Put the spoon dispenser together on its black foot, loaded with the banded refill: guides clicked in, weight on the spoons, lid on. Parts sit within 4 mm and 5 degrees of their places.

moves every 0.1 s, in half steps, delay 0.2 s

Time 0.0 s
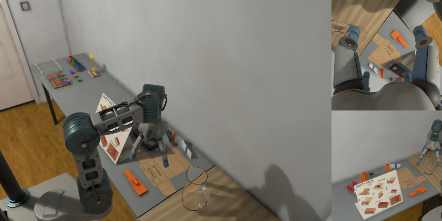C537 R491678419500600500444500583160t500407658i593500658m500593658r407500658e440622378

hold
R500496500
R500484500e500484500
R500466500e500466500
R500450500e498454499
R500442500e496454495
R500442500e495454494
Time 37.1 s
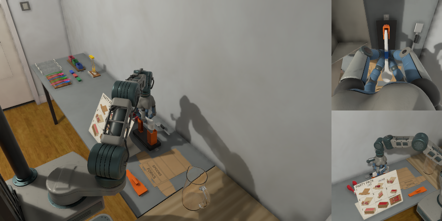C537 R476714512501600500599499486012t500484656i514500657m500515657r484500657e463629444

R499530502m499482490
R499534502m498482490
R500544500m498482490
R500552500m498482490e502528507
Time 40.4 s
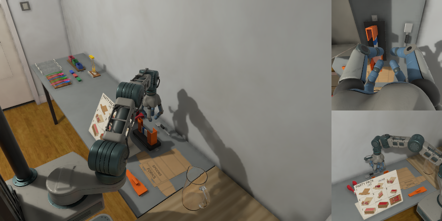C537 R489716522502600502599499483029t500476658i524500657m500524657r476500657e469637453

R554576541504504498500
R537576527504504498500
R518564516
R508548507
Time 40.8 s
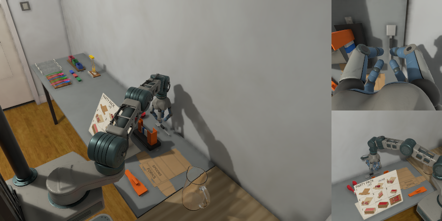C537 R501731531502600504598499480029t500476658i524500657m500524657r476500657e474650463

R503526503
hold
hold
hold
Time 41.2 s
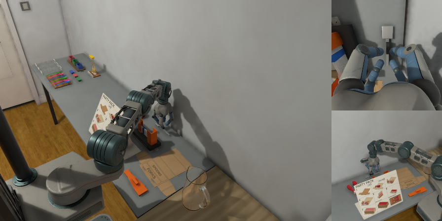C537 R502737532502600504598498480029t500476658i524500657m500524657r476500657e474654465

R502510501
R503522503
R505532504
R504534501
R503534500
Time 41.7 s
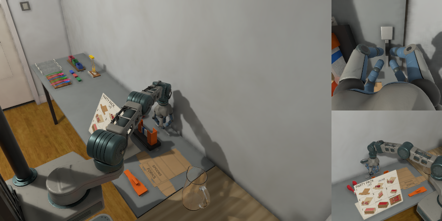C537 R502741533502600504598498480029t500476658i524500657m500524657r476500657e474656466

R500528500t500505500i495500500m500496500r504500500
R500520500
R500514500t500505500r504500500e500514497
R500508500t500506500i495500500m500496500r504500500
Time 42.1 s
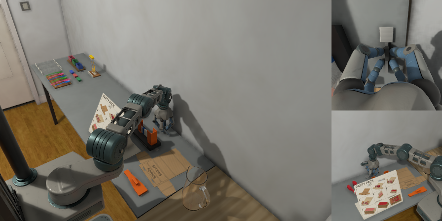C537 R503747533502600504598498480023t500479658i521500657m500522657r478500657e474660467

R500506500t500500499i499500500m500496500r504500500
Rt500499500i501500500r504500501
Ri501500499m500501500r505500500
Rt500507498i491500496m500494497r506500497
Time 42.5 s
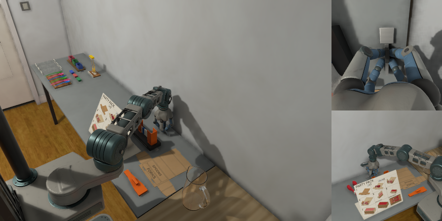C537 R503749533503600505598498480019t500481658i520500658m500519657r482500658e474661467

Rt500513495i483500493m500486493r514500492
R500498500t500516492i477500488m500479488r520500487
R498484499500498500500
R500466497500494500500r518500489
R497454495498478499500m500481490
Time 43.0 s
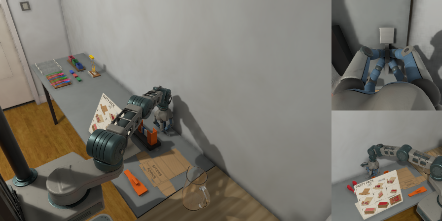C537 R503748533502600504598498480014t500484657i518500657m500517656r484500657e474661467

R494452492498462499500
R492452491498450499500
R495452488497446500500
R492454488496446499500e498478487
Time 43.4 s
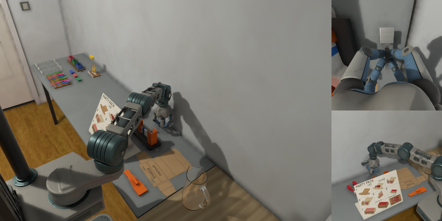C537 R502740532503600504600497500014t500484657i518500657m500517656r485500656e474654464

R491456489496446499500e496482486
R492458488497446500500
R493460486497446500500
R491464487497446500500
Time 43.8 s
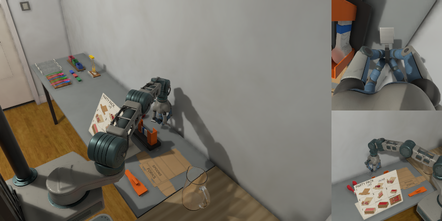C537 R500730529502600503592497539014t500484657i518500657m500517656r485500656e473649461

R488466487497446500500
R489470485497448500500
R488472487497448500500i478501488m499482490r517501490
R488472487497446500500
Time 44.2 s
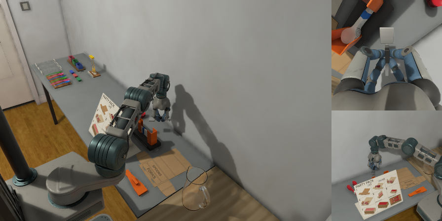C537 R498723526502600502569498572014t500484657i518500657m500517656r485500656e473644458

R485474487496446502500e495488488
R483478486496446502500e495492488
R484480488499446502500
R482480487499446502500
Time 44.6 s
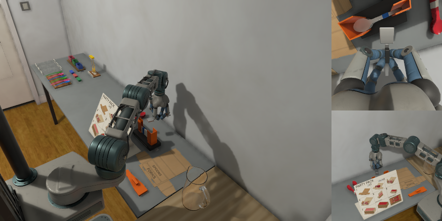C537 R495718523501600500536499593014t500484657i518500657m500517656r484500656e471641455

R481482486496446502500
R479486487496446502500
R479490487497446503500i478501488m499482490r516501491
R481492486497448503500
